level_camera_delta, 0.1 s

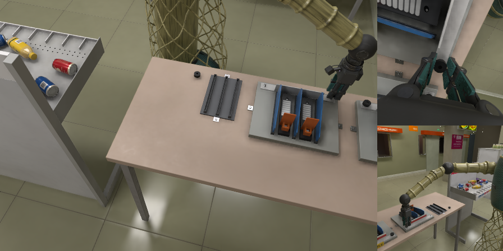R 587 924 789, 0 100 0, 25 0 97, 26. Base. Camera 990, 0 83 56, 100 -1 0

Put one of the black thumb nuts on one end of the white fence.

R500506500499500500475 B500500500
